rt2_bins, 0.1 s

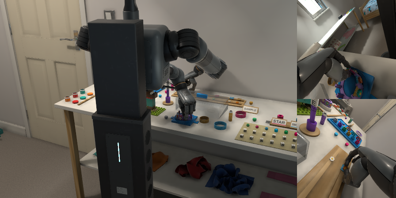R 647 -123 21, 2 0 -100, 15 99 1, 2, tips 17 32 108, 25 57 109, 6 45 63, -14 43 56. L 241 -192 38, -6 -7 -100, 72 68 -9, 0, tips 16 -35 123, 24 -55 125, 6 -45 64, -14 -43 56. Base. Camera -1179 -463 725, 88 29 -38, 30 -95 -3

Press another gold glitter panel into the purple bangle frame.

0 128 128 128 128 128 128 245 128 127 128 128 129 128 128 128 128 128 128 128 128 128 128 128 128 128 255 127 128 127 128 128 128 128 128 128 128 128 128 128 128 128
